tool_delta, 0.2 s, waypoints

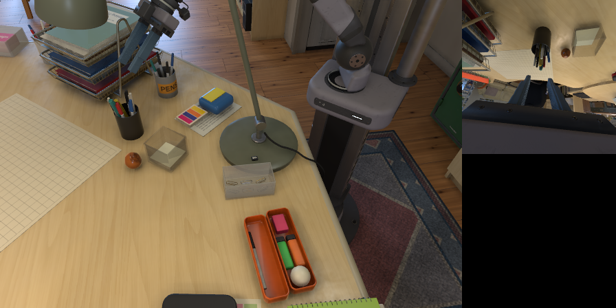R -276 498 799, -56 68 -46, 64 1 -77, 45. Camera 732, 0 73 68, 100 0 0

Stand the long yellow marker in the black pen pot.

R496501484500499500500
